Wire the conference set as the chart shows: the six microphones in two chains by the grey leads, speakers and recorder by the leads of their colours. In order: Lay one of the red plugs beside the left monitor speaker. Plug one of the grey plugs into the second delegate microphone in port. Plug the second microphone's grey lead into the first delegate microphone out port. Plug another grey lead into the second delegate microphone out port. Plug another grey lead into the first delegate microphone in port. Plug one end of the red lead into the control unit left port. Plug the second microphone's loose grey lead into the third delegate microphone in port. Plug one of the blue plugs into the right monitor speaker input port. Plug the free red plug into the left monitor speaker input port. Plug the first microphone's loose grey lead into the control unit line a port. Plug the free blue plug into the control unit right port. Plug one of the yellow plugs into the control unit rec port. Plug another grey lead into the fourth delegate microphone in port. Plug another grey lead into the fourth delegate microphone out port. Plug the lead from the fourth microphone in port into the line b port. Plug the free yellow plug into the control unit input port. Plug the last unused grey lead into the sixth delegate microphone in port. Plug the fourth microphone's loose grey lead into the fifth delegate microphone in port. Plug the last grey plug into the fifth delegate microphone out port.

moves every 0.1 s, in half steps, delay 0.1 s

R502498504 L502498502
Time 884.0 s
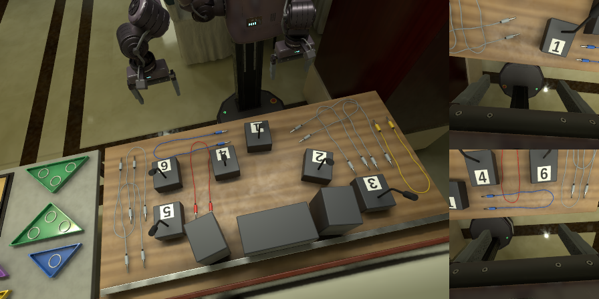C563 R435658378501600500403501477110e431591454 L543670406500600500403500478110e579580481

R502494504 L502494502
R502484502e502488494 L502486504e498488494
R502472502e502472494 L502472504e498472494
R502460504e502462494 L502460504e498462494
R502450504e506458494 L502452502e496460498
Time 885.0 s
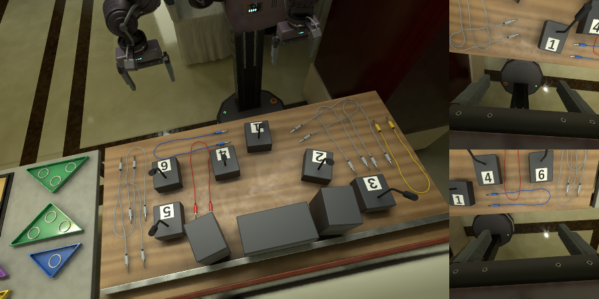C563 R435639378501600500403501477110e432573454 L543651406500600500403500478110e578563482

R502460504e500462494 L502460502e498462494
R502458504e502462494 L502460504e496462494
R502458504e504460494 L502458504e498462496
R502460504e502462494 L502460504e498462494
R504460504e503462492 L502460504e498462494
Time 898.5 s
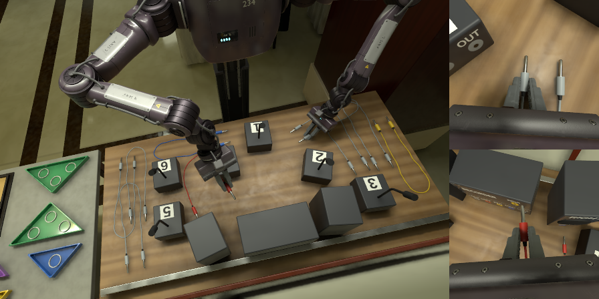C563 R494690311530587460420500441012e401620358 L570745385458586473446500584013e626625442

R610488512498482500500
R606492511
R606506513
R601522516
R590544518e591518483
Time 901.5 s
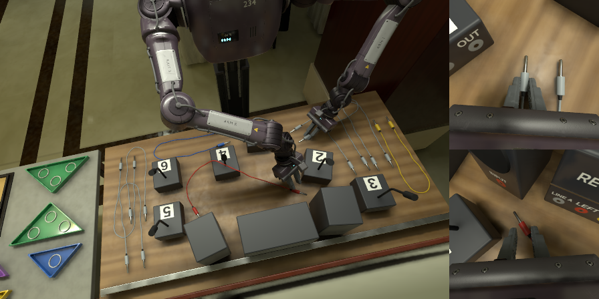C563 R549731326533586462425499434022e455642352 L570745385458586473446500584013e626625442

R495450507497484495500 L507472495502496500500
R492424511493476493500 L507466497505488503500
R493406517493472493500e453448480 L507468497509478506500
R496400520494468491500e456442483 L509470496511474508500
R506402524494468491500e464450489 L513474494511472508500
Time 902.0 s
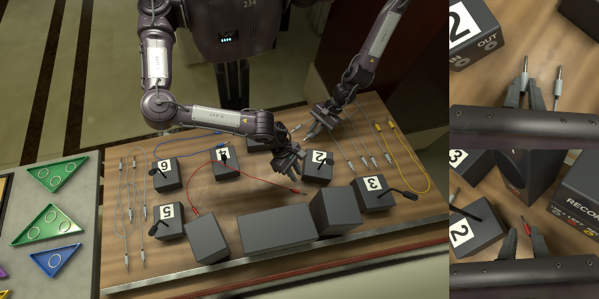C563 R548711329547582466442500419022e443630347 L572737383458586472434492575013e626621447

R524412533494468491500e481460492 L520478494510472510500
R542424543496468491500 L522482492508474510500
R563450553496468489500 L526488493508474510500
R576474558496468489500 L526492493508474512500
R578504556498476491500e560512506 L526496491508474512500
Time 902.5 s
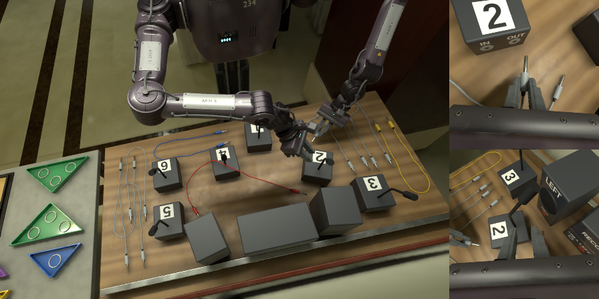C563 R562694341562576480469500405022e444625346 L579733381457585468419479554013e626619452

R573526553499486496500e569518510 L526498491508474512500
R558554544e564534515 L526500491506474511500
R542576535e553544519 L526502491506472511500
R526588524e542550523 L520508490506472513500
R514590513e532550523 L513514486504476511500
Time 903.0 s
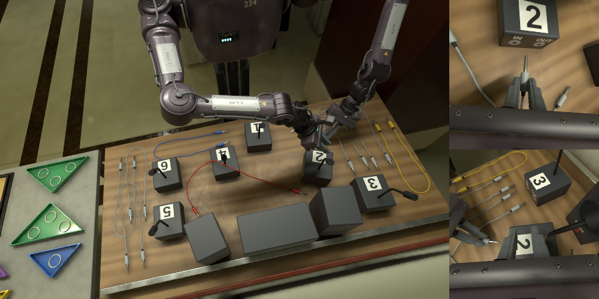C563 R577710352565575483475500403022e460634351 L587734378456582462411466530013e626619453

R507578507e522542521 L501520484501484506500
R503562507e517534518 L491524484499492504500
R499548504e513526515 L491516492
R498538502e510520512
R498528502e510514510 L500498502500500498500
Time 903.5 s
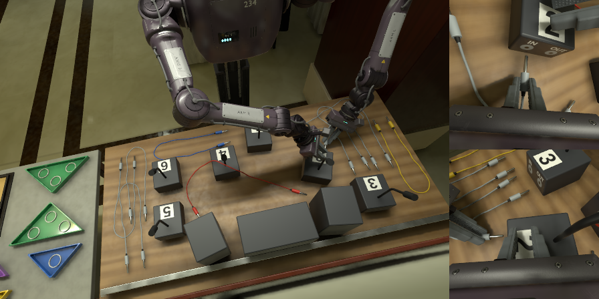C563 R579727353565574483475500403022e464642355 L586739375456580459410462523013e626621448

R498520502
R500524500
R502532500
hold
hold
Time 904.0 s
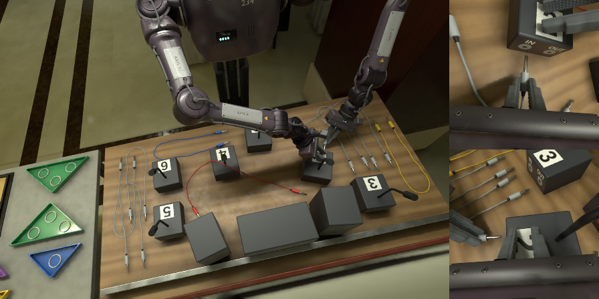C563 R579728353566573482475500403022e465644356 L586738375457581460410463523013e626621447

hold
hold
hold
R502534500
L504500501
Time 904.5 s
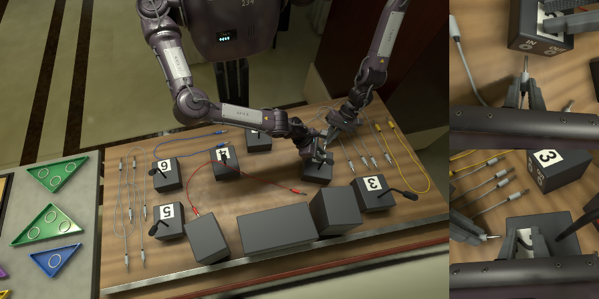C563 R579728353566573482475500403022e465644356 L586738375457581460410463523013e626622447

L506502499
L506502499
hold
hold
L500500490
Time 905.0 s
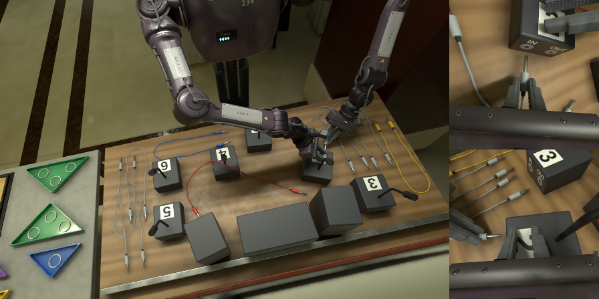C563 R579728353566573482475500403022e465644356 L586738375457581460410463523013e626622447

L498500479500500502500
L497502473
L497502473
L495500473
L494498466
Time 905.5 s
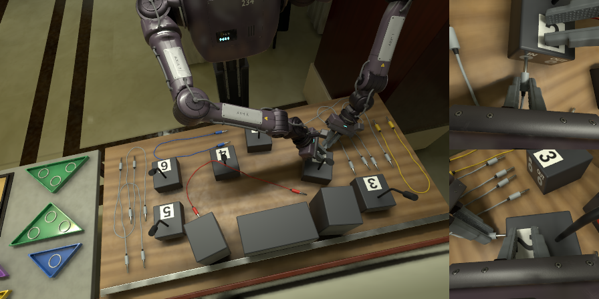C563 R579728353566573482475500403022e465644356 L585739369456580460410463523013e626623443

R504534503 L493498464
R505534507 L493500456
R506534509 L493498454
R506534511 L491498451
L496498460
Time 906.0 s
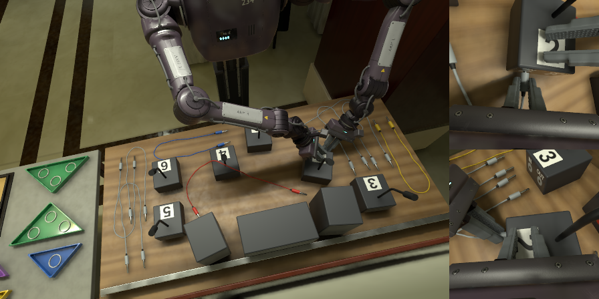C563 R579728353566573482474499403022e465644356 L583739364456581462410462522013e626625438

R506534511
hold
R506534511
hold
R506538511
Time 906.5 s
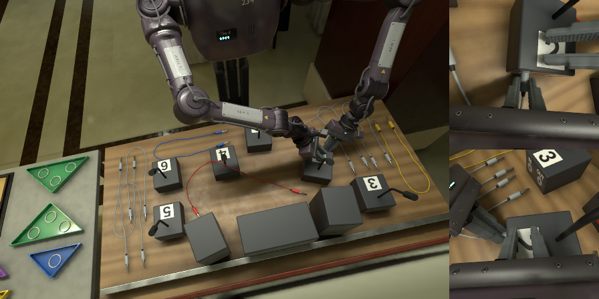C563 R579728353566573481474499403021e465644356 L583739364456581462410462522013e626625438

R508542512 L495496464
L494498460
R507542514 L493498454
hold
hold
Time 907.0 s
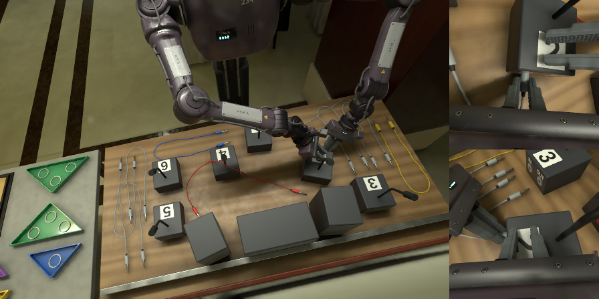C563 R579728353566572481474499404020e465644356 L583739364456582463410462522013e626625437

R505520507 L498496477491498502510
R499498504 L503496495
R499476504e498480491 L504496499
R497458505e496474489 L505494503
R484462529e490482490 L509484516
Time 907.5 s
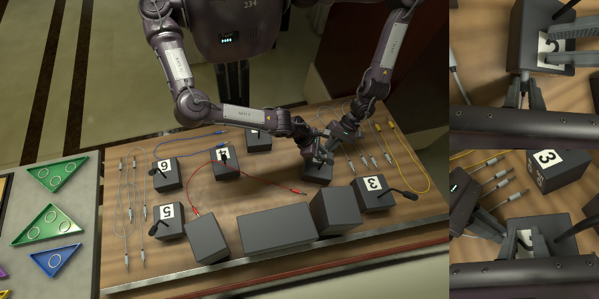C563 R579724353565574483475500403022e464641354 L585739363455580461411461523021e626625440

R471482555500498502500e485494493 L509472534496500497500
R460490580501498504500e486502497 L503470547497506495500
R455492593503498507500e486502497 L491476555497514493500
R452492597501498506500e490506500 L482488551496522491500
R449492594501498506500e493510503 L477498542496526489500
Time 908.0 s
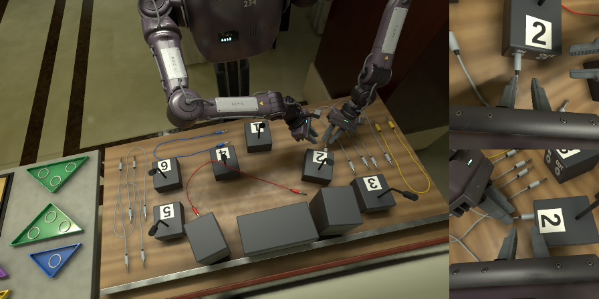C563 R569720374562577485476500403022e459641353 L584733375456582463411467533023e626619451

R436494585503498507500e484508499 L476502538494528487500
R422496574503496507500e472506496 L474502538494528487500
R409498557501496506500e457500491 L472500539494528489500
R398500539501498506500e443494489 L472500539492530488500
R392502519503498507500e433484491 L474502540490530488500
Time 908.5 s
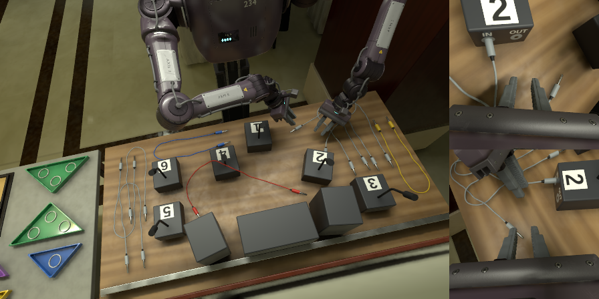C563 R547719392557581487479500402022e449641351 L578733385457585470421480557023e626618455

R391504505503498507500e419474488 L474502538492528490500
R393506497501498506500e416468491 L474500538492528490500
R393506493500498508500e415466497 L474500538490528490500
R396510481500496508500e403466507 L474500540487528491500
R407514467501496506500e387478522 L474500538489526492500
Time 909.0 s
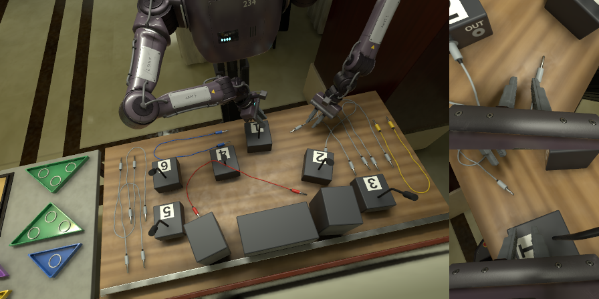C563 R518721390552585490481500402022e425632350 L571733396457586473438493578023e625617458

R440518453501498504500e420488523 L478500530491522492500
R475520450501500504500 L484500521493516495500
R496512467 L494502511496510499500
L499500504
L498500502500500500500
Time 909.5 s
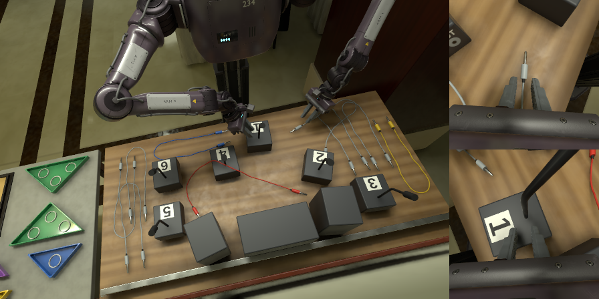C563 R510724380549586491482500402022e414630353 L568734400457586474449500586023e625616460

hold
hold
L498498502
hold
L496506499
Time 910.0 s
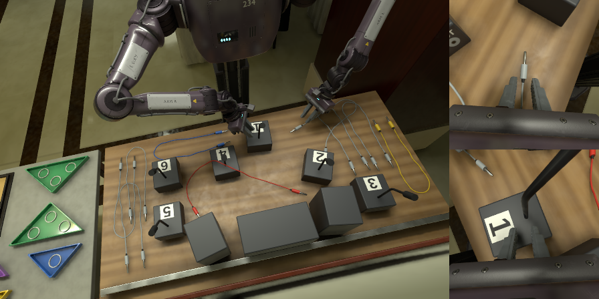C563 R510724381549586491482500402022e414630353 L567734401457586474448500586023e625616459

L487518493
L480532490
L476544487
L479542492498500498494
L489530496
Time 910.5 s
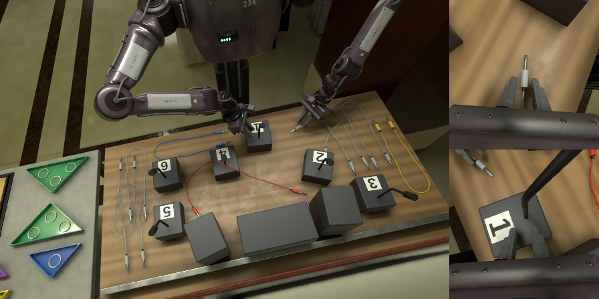C563 R510724381549586491482500402022e414630353 L563743398457587474448500586023e626623449

L494516501
hold
R498500502
L500500498500498500500
L500500498500500500483
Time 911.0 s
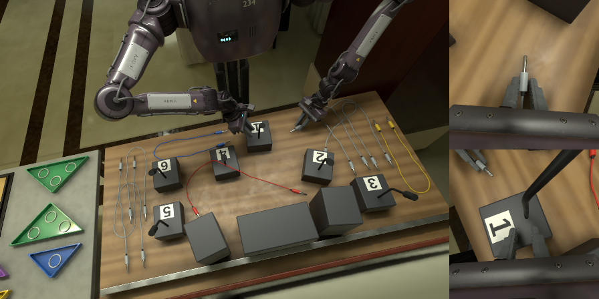C563 R510724381549586491482500402022e414630353 L562745398457587474448500585017e626624447

L500500498500500500500
hold
hold
hold
hold
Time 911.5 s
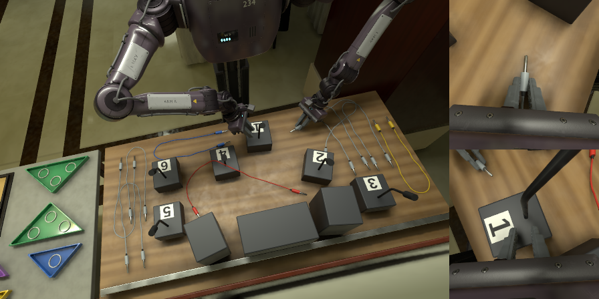C563 R510724381549586491482500402022e414630353 L562745398457587474448500585013e626624447

R500500500 L493478503502492500500
R500500498 L483456505504484503500
R500498498500498500500 L464446517507472505500
R500498498 L447448530511462508500
L433466542510458510500
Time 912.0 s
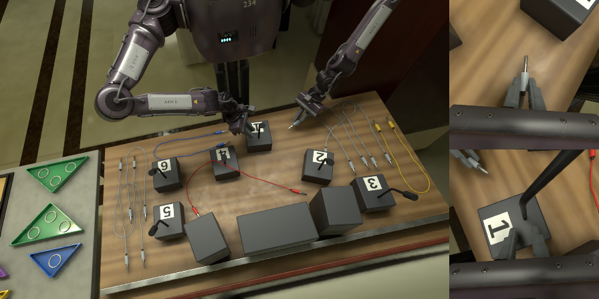C563 R511724380549587491483500402022e414630352 L556734401460587470432493573013e626620454

R498500500 L426486546510458512500
L423496548508458512500
L423500548508458512500e493558472
L422500546506458513500e486578477
R498502502 L418498541505458515500e474596476
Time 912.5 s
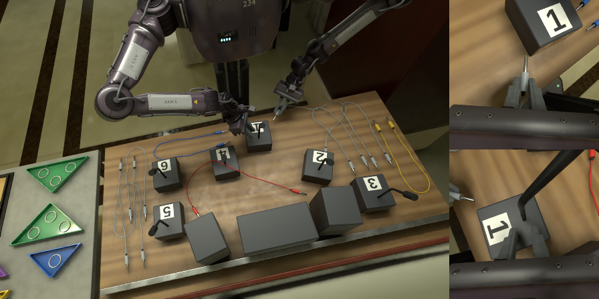C563 R511724380549587491483500402022e414630352 L535733413463585462411479540013e624633448

R498516502 L416498530504458513500
R498530502 L413500515504458513500
R500530502 L412506503501456515500
R500522500e499520506 L416512493499458514500
R500502502 L518496504501510496500
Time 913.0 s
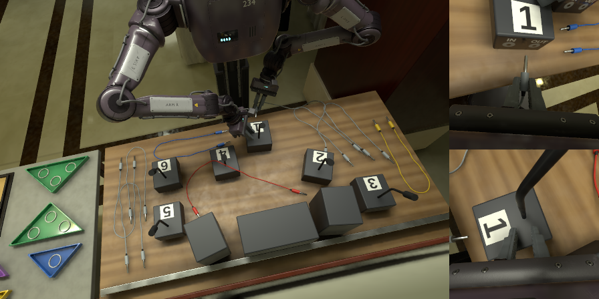C563 R511728380549587491483500402022e415632353 L512734417469581450406466502013e607665445

hold
R504500501 L530494504500512498500
hold
L498498502
hold
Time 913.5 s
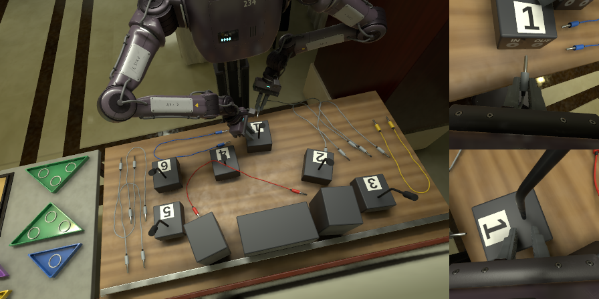C563 R511728380549587491482500402022e415633353 L519733417467583454406469513013e614656445

L496500501500498500500
L485504501500492502500
R500502502 L474508499499484506500
R500508502 L460512496500478508500
R502516502e496520507 L453516491500474508500
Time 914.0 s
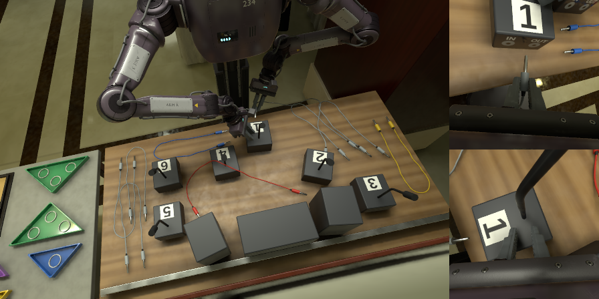C563 R511728380550586491483500402022e415633353 L513735417469581451406466503013e608663445

R504526501e498532512 L460520486499478506500
R506536501e502532509 L474518485499488504500
Re509528506 L490510488500496502500
hold
hold
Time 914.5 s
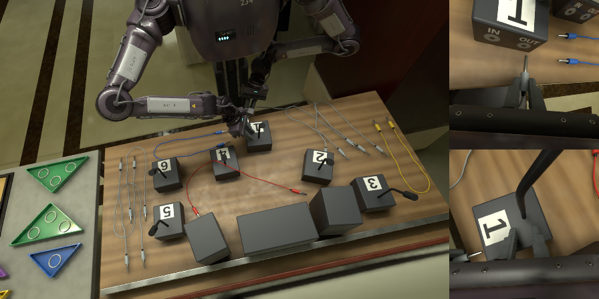C563 R511728380551586491483500402022e412636355 L506739414472580447407463493013e600671445

hold
L507500497
L512500492500498502500
L511498486
L507498483
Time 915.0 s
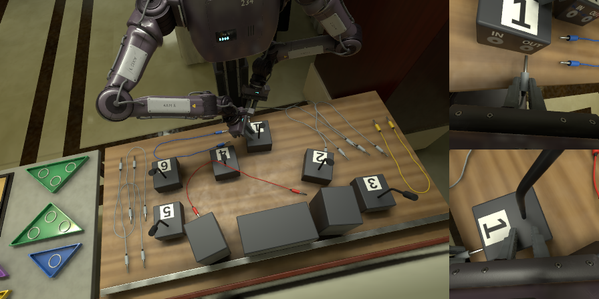C563 R511728380551586491483499402022e412636355 L508739413472580447408462492013e602670444

L506498479
L505498476
L504500470e506494479
L507498463
R505538503 L507498463500500500500
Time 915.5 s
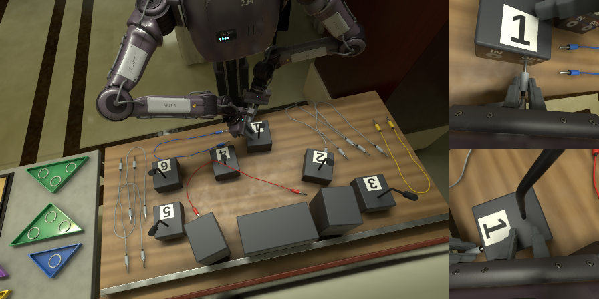C563 R511728380551586491483499402022e412636355 L508739406472580448408462492013e604668440

R505536507 L509498457
R504538509 L510498451
R505538513 L511498447
R504538511503500505500 L509498457
hold
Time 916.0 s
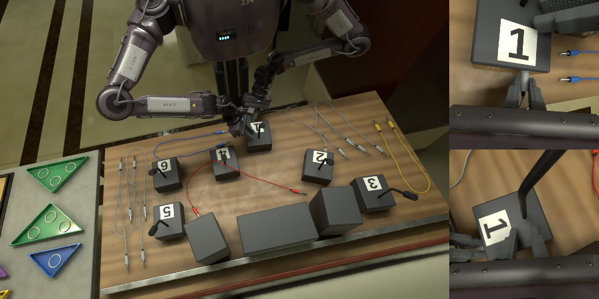C563 R511728380551586490482499402020e412636355 L508739403471582450407463493013e605667439

hold
R501518506 L508498481492496500510
R499498504 L505498497
R497478504 L506498499
R500460502e497478495 L505494503496498499500
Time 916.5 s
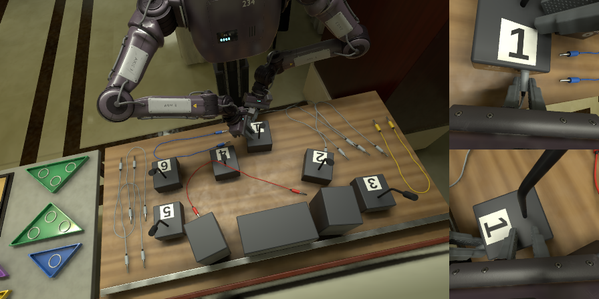C563 R511727380549587491482500402022e412635355 L509739402471581448408462492018e605668439

R499470504e499480494 L510482520
Re501492496 L521470537
L551470529e544450517
L581476512e566416515
L597484495
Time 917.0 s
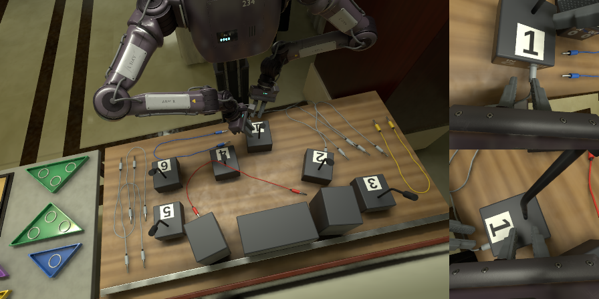C563 R510723380549587491482500402022e412633354 L520732407472580448408463493023e613657444

R502498502 L599494483
R506484522500502500500 L598498470501494496500
R517470540500504500500 L595500462502490492500
R546472544500508500500 L593502455500486488500
R580480536500510500500e613532478 L594504449501482484500
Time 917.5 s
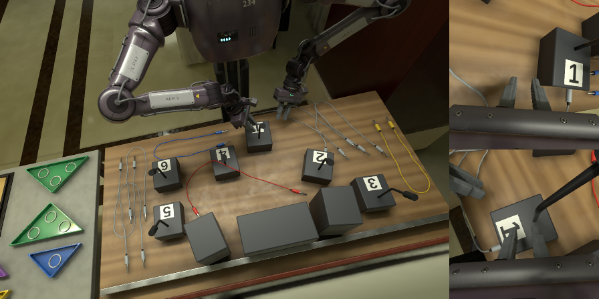C563 R516718386549587490479500402022e419635352 L547731398480582446406468486023e624633450

R600496522500512500500e627538487 L593506443503480484500
R607508507500514500500e620540501 L592506439505480485500
R604514498500514500500e609538514 L589504442505480483500
R601516494500512500500e600532520 L588502446505480483500
R599516485498512500500e589524524 L590504449505482485500
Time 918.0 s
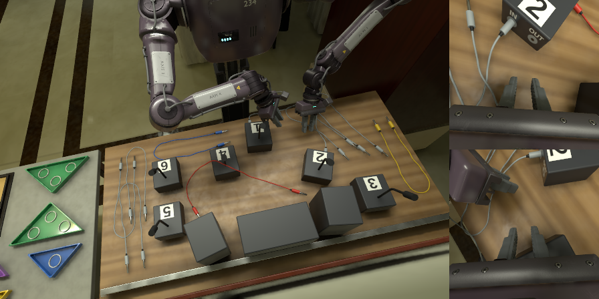C563 R545720388547587484467500405022e451645353 L573733382503586448407483467023e626626450

R595516472498514498500e578514526 L591504451505482485500
R582514447500514498500e558504518 L593502453507480485500
R562512423500512500500e537496509 L590502459507480485500
R536506403500512500500e515488499 L576502466507484487500
R515502395500512498500e498484491 L556500474506488491500
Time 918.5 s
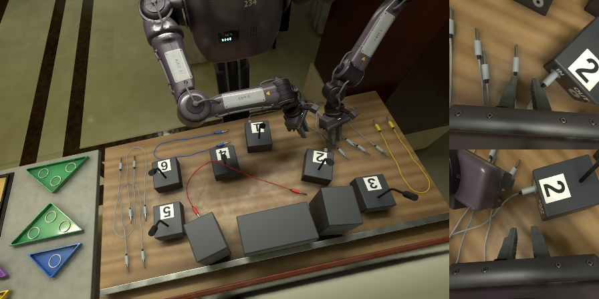C563 R565724372544587478456500410022e465646357 L598734370522587455413497451023e626625447

R501502392498510498500e488482487 L529498487503494495500
R498498396498508498500 L506498499
R495498411
R495498432
R497498465
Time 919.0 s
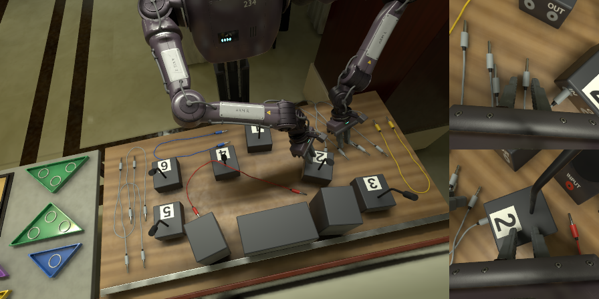C563 R566724346544587476451500413022e462642354 L602734368525587457414500449023e626626446

hold
R498500502
hold
hold
hold
